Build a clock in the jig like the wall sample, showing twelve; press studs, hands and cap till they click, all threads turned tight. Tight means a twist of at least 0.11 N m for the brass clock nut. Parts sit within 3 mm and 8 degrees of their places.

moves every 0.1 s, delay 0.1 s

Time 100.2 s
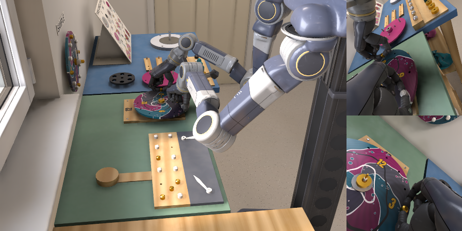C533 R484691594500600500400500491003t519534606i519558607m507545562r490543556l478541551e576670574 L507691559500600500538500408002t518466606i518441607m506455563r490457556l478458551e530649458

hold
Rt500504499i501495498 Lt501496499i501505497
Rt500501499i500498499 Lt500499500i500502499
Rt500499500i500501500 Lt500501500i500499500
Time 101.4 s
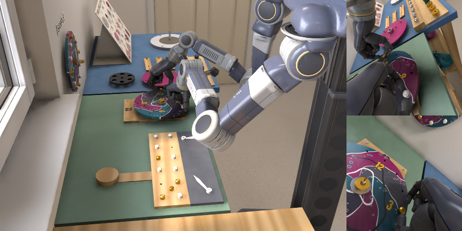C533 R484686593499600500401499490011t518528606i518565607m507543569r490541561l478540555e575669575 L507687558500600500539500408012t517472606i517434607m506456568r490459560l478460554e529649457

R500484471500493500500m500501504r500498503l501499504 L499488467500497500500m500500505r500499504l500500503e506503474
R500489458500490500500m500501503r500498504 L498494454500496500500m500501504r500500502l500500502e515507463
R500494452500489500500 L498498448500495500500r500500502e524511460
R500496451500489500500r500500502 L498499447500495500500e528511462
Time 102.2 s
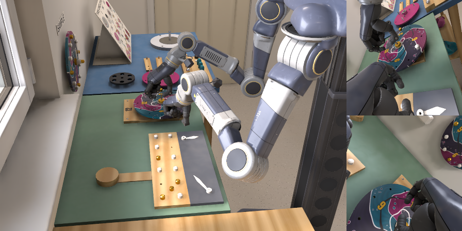C533 R485681556500600500408500461012t518528606i518566608m507544574r490540566l479539559e573669574 L505683518500600500552500414012t518472606i518434608m506457574r490460565l479461559e552655429

R500501452500488500500 L497501449499496500500
R499501453500489500500 L497502449500496500500
R499502453500489500500 L497502448500495500500
R500503453500489500500 L497502448499495499500
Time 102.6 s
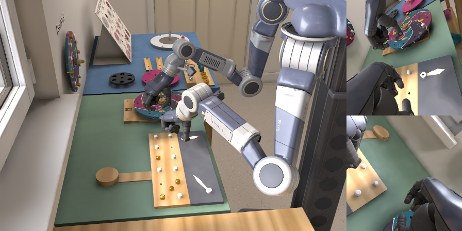C533 R485682535500600501416500446012t518528606i518566608m507544574r490540566l479539559e568668573 L505684496499600501557501418012t518472606i518434608m506457574r490459566l479461559e568654418

R500503453499489500500 L497502449499495499500e528487477
R500504453499489500500 L497503450499495500500
R500507453499488501500 L498504449500495500500
R500509455499489501500 L498505451500495500500
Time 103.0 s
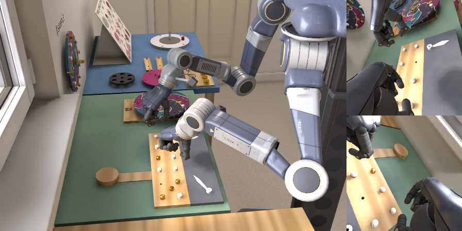C533 R485684514500600500427500432012t518528606i518566608m507544574r490540566l479539559e561666572 L504685473500600501563501423012t518472606i518434608m506457574r490459566l479461559e582649410

R500511465500492500500 L498507459499496500500
R500512476500494500500 L498509470499497499500
R500512488 L499509484
R501510497499499501500 L500508495
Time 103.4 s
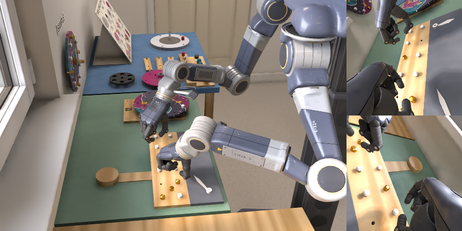C533 R485689502500600501433501425012t518528606i518566608m507544574r490540566l479539559e556665570 L503689459501600500567500426012t518472606i518434608m506457574r490459566l479461559e589647408

L502505501
R501501502
hold
R501500501
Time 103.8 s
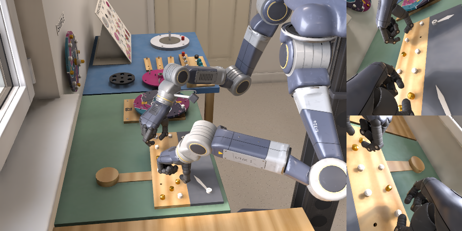C533 R485691502500600500433500425012t518528606i518566608m507544574r490540566l479539559e558665570 L504691459501600500567500426012t518472606i518434608m506457574r490459566l479461559e590647409

R501500501
hold
R501500502 L501499502
R501500503 L500499503
hold
L501500501
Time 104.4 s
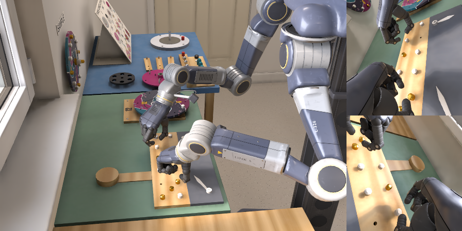C533 R485691503500600500433500425012t518528606i518566608m507544574r490540566l479539559e558666570 L503691460501600500567499426012t518472606i518434608m506457574r490459566l479461559e589647409

hold
hold
R502504500t500501500i500499500 L502505500500500501500t500499500i500501499
R502510500t500503499i500497499m500500498r500500499l500500499 L502511499t500497499i500504498m500500499r500500498l500500499
R502513501t500501500i500499500m499500500r499500500l500500501 L502513499t500499500i500501499m500500501r500501500l500500501
